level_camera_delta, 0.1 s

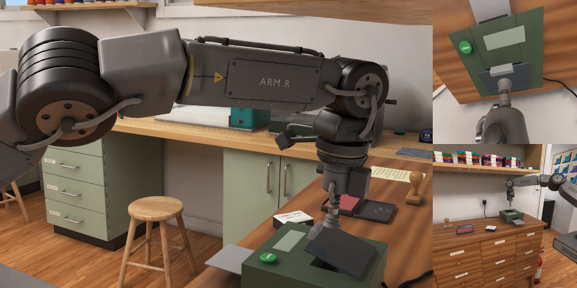R 164 265 592, -5 100 3, 51 0 86, 40. Base. Camera 393, 0 24 97, 100 0 0

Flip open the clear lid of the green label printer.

R487484507491500485500 B500500500
